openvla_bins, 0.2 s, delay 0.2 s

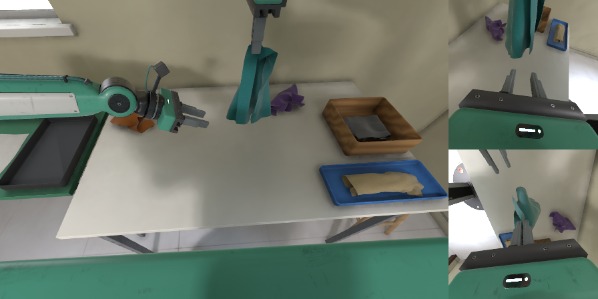R 72 -235 426, 0 61 80, -6 -79 60, 3. L -63 -87 529, 81 14 58, 28 77 -57, 32. Head -3 53. Camera 571, 0 -60 -80

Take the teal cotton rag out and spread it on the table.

128 128 128 128 128 128 1 142 125 131 128 128 128 66 128 128
